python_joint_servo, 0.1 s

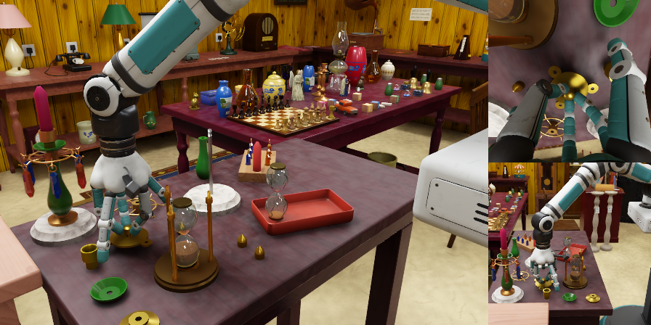R joints -33 61 68 0 50 11, 619 367 41, 0 0 -100, 93 37 0, 13, tips 0 -15 146, 90 -29 145, 8 11 147, -9 11 147, -97 -31 142. Torso joints 718. Camera -24 628 433, 71 -60 -37, -65 -76 0
arm.servo_j([-0.580, 1.067, 1.191, 0.000, 0.880, 0.198])
arm.gripper.move(0.013)
arm.move_thumb(0.000, -0.015, 0.146)
arm.move_index(0.090, -0.029, 0.145)
arm.move_middle(0.008, 0.011, 0.147)
arm.move_ring(-0.009, 0.011, 0.147)
arm.move_little(-0.097, -0.031, 0.142)
torso.move(0.718)

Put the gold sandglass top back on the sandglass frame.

arm.servo_j([-0.581, 0.993, 1.222, -0.001, 0.926, 0.119])
arm.gripper.move(0.000)
arm.move_thumb(0.000, -0.002, 0.139)
arm.move_middle(0.001, 0.001, 0.139)
arm.move_ring(-0.001, 0.001, 0.140)
arm.move_little(-0.098, -0.031, 0.141)
